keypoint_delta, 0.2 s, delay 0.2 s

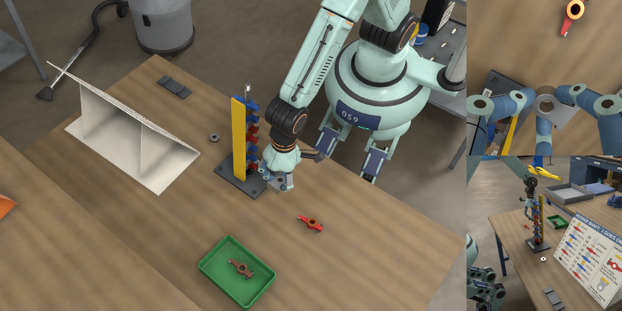R 99 1037 688, 0 100 -1, -64 -1 -77, 24, tips 0 -19 146, 19 10 147, -17 9 147. Base. Camera 1171, -2 80 60, 100 2 0

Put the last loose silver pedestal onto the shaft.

R489399515491499489510500511t500508496i484492493m514495493 B500500500
